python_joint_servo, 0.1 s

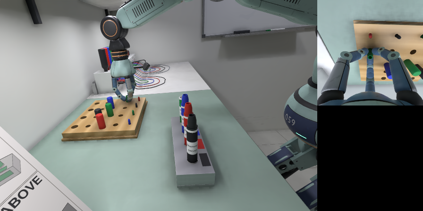R joints 9 52 50 2 69 -69, 636 -100 45, -1 0 -100, 50 87 0, 11, tips 0 -13 147, 12 7 147, -12 7 147. Torso joints 202. Base. Camera 475 514 277, 6 -91 -41, -100 -3 -9
arm.servo_j([0.152, 0.901, 0.873, 0.033, 1.199, -1.208])
arm.gripper.move(0.011)
arm.move_thumb(0.000, -0.013, 0.147)
arm.move_index(0.012, 0.007, 0.147)
arm.move_middle(-0.012, 0.007, 0.147)
torso.move(0.202)
base.move(0.000, 0.000, 0.000)

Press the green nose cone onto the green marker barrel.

arm.servo_j([0.151, 0.879, 0.879, 0.033, 1.215, -1.205])
arm.gripper.move(0.000)
arm.move_thumb(0.000, -0.005, 0.144)
arm.move_index(0.004, 0.002, 0.143)
arm.move_middle(-0.003, 0.001, 0.142)
